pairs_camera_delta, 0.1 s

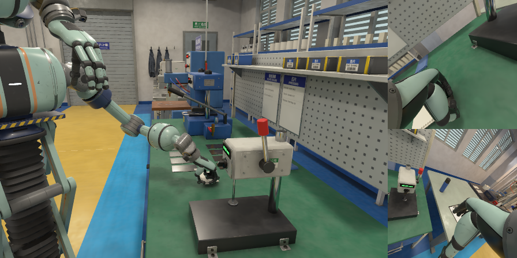R -242 -106 553, -1 96 27, 81 17 -57, 96, tips 15 -12 123, 21 106 124, 4 106 125, -13 107 122. L 58 244 1064, -1 96 27, -99 3 -15, 5, tips 18 -32 106, 18 -60 108, 6 -44 71, -10 -40 63. Camera 538, 1 -96 -27

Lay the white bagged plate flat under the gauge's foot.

R: position x=+0 y=+0 z=+0 rotation rx=+0.0 ry=+0.0 rz=-0.1 | L: position x=+1 y=-22 z=-7 grip=-5 thumb thumb_x=+0 thumb_y=-3 thumb_z=-2 index index_x=+1 index_y=+5 index_z=-2 middle middle_x=+0 middle_y=+0 middle_z=+0 ring ring_x=+0 ring_y=+0 ring_z=+0
